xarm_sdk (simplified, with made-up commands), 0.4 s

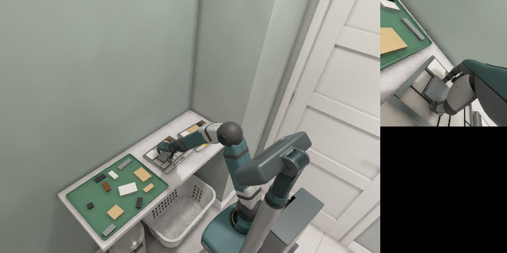R 622 43 35, 14 -9 -99, 97 19 12, 34, tips 15 14 124, 15 83 126, 7 44 66. Base. Camera -173 604 1109, 55 -52 -65, -64 -76 7
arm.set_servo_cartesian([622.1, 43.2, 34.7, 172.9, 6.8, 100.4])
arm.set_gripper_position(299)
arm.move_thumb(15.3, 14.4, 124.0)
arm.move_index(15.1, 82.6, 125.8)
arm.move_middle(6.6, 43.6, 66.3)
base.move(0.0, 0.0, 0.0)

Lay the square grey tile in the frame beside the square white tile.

arm.set_servo_cartesian([622.4, 43.1, 35.6, 173.6, 7.2, 101.0])
arm.set_gripper_position(289)
arm.move_thumb(15.3, 13.8, 124.0)
arm.move_index(15.1, 83.2, 125.8)
arm.move_middle(6.6, 43.6, 66.2)
base.move(-0.1, 0.0, 0.0)
